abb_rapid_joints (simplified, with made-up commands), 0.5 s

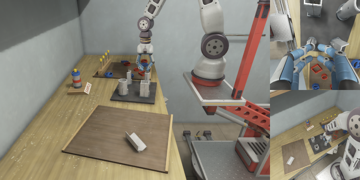R joints 19 16 137 2 28 -18, 606 -109 129, -1 2 -100, 100 -4 -1, 16, tips 18 -16 146, 18 15 146, -18 14 146, -18 -15 146. Torso joints 441. Base. Camera 672 915 531, -1 -88 -48, -100 0 1
MoveAbsJ [18.7,15.8,137.3,2.4,27.9,-18.3], v10, fine, tool0;
g_MoveTo 15.6;
Set_thumb [18.4,-16.1,146.3];
Set_index [18.4,15.4,146.1];
Set_middle [-18.4,13.5,146.1];
Set_ring [-18.4,-14.7,146.1];
Set_torso [440.8];
Set_base [0.0,0.0,0.0];

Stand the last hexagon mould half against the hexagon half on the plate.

MoveAbsJ [10.1,17.8,134.4,25.8,35.4,-38.2], v300, fine, tool0;
g_MoveTo 17.4;
Set_thumb [18.4,-17.0,146.2];
Set_index [18.4,17.0,146.1];
Set_middle [-18.4,16.1,146.3];
Set_ring [-18.4,-16.0,146.2];
Set_base [0.0,-0.2,0.0];
